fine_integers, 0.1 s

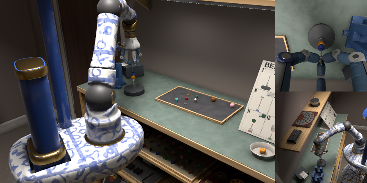R 364 388 158, 0 0 -100, 18 98 0, 9, tips 0 -12 132, 11 6 132, -11 6 132. Base. Camera -231 -987 694, 37 83 -42, 90 -43 -5
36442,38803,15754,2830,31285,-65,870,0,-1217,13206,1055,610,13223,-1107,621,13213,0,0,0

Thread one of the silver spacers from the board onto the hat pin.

36423,38770,13282,2831,31281,-58,0,0,-852,12977,456,290,12815,-512,294,12803,-2,-2,0
